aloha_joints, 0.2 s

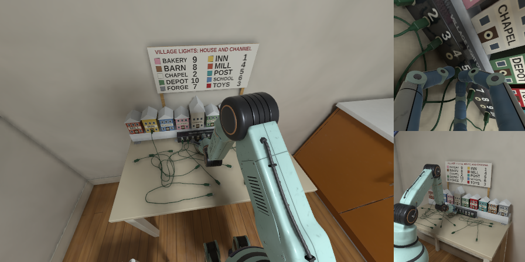R joints -10 41 119 12 -51 56, 599 80 858, 88 1 -47, 24 -87 44, 12, tips 0 -17 146, 6 4 141, -15 11 146. Torso joints 253. Base. Camera 54 198 1503, 69 -10 -71, -14 -99 0
[-0.180, 0.719, 2.073, 0.203, -0.894, 0.980, 0.09, 0.000, -0.017, 0.146, 0.006, 0.004, 0.141, -0.015, 0.011, 0.146, 0.253, 0.000, 0.000, 0.000]

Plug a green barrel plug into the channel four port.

[-0.171, 0.640, 2.159, -0.036, -0.906, 1.090, 0.15, 0.000, -0.019, 0.147, 0.015, 0.009, 0.146, -0.017, 0.010, 0.147, 0.253, 0.000, 0.000, 0.000]
